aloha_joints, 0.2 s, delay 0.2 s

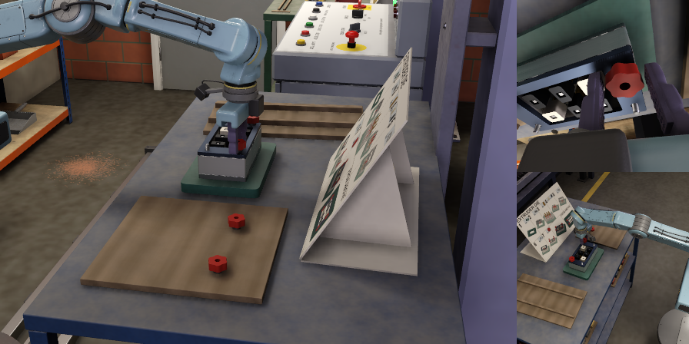R joints -12 72 -29 36 1 91 -23, 774 59 99, 0 1 -100, -15 -99 0, 37. Torso joints 576. Base. Camera 1025 -1158 615, -16 89 -43, 98 18 0
[-0.212, 1.251, -0.497, 0.625, 0.016, 1.596, -0.402, 0.51, 0.576, 0.000, 0.000, 0.000]

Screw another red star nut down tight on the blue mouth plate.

[-0.179, 1.156, -0.303, 0.794, -0.118, 1.447, -1.194, 0.51, 0.576, 0.000, 0.000, 0.000]
